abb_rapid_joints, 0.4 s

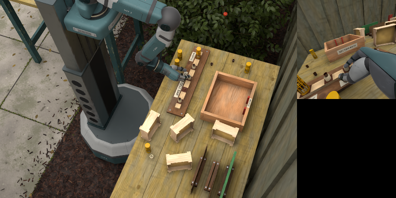R joints -5 98 112 -93 67, 455 71 49, 56 60 -57, 74 -67 2, 12, tips 15 27 125, 15 65 126, 6 44 74. Torso joints 939. Camera 800 -907 1662, -25 42 -87, 92 39 -8
MoveAbsJ [-4.8,97.5,111.8,-92.9,66.7], vmax, fine, tool0;
g_MoveTo 12.4;
Set_thumb [14.9,27.3,124.5];
Set_index [14.8,65.5,125.6];
Set_middle [6.3,43.8,74.0];
Set_torso [939.1];

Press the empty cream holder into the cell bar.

MoveAbsJ [-6.2,91.3,116.5,-89.4,66.1], vmax, fine, tool0;
g_MoveTo 13.8;
Set_thumb [15.1,27.1,124.5];
Set_index [14.4,66.3,125.2];
Set_middle [6.0,43.3,73.6];
